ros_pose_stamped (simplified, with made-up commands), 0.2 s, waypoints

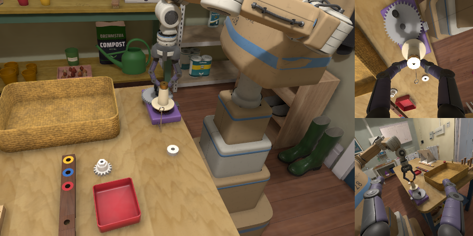R 324 -291 345, 38 92 -7, 86 -38 -33, 126, tips 0 -74 146, 0 74 147. L 385 60 150, 0 0 -100, -95 32 0, 24, tips 0 20 146, 0 -20 147. Base. Camera 570 816 637, -24 -74 -63, -97 24 8
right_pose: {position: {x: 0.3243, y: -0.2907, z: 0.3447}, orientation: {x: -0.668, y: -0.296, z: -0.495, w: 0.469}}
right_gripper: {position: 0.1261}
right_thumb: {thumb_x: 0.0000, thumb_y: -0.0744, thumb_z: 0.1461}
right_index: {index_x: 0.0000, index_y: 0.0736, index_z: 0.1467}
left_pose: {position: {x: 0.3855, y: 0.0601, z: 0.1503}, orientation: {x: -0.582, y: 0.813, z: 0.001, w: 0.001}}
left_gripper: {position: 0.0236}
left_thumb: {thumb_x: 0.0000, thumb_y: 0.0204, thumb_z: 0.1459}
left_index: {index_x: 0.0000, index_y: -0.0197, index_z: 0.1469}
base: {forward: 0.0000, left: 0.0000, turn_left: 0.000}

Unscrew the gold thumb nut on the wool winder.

right_pose: {position: {x: 0.3242, y: -0.2912, z: 0.3445}, orientation: {x: -0.668, y: -0.297, z: -0.496, w: 0.469}}
left_pose: {position: {x: 0.3849, y: 0.0599, z: 0.1502}, orientation: {x: -0.581, y: 0.814, z: 0.001, w: 0.001}}
left_gripper: {position: 0.0099}
left_thumb: {thumb_x: 0.0000, thumb_y: 0.0083, thumb_z: 0.1415}
left_index: {index_x: 0.0000, index_y: -0.0002, index_z: 0.1393}
base: {forward: 0.0005, left: 0.0005, turn_left: -0.001}
